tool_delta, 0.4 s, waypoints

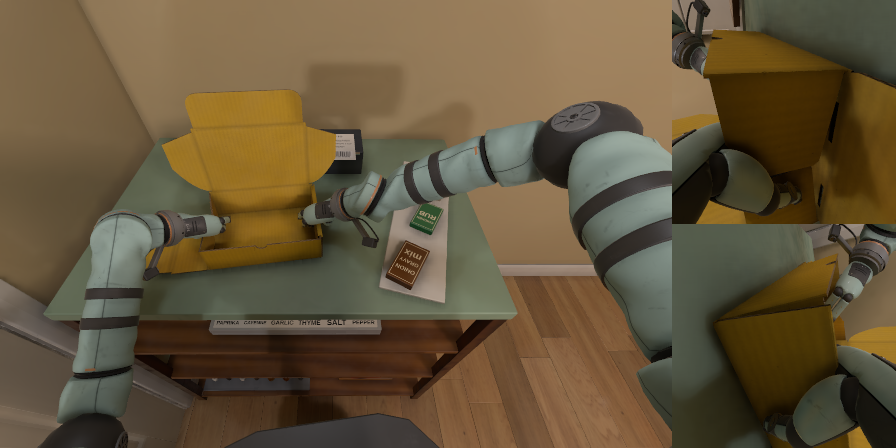R -41 517 445, -10 85 51, -99 -7 -10, 4, tips 11 30 104, 19 46 104, 4 48 104. L -260 501 423, -14 68 72, -98 0 -20, 0, tips 10 -35 104, 18 -45 106, 5 -45 105. Base. Camera 536, 1 76 65, 100 -1 0

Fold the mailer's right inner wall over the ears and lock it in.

R498491502500498501496t504523489i499489495m500494497 L499491503501500501500t503474487i498515493m500511493 B500500500
